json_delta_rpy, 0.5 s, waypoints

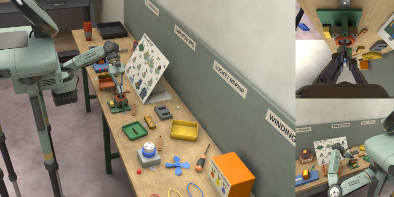R 524 71 104, 1 -70 -71, 100 2 0, 5. Base. Camera 186 -1276 1037, 28 76 -58, 95 -32 3

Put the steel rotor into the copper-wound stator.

{"arm": {"position": {"x": 0.1, "y": 0.2, "z": -0.8}, "rotation": {"roll": -0.5, "pitch": 0.3, "yaw": 0.6}, "grip": 0.17}, "base": {"forward": 0.0, "left": 0.4, "turn_left": 0.0}}
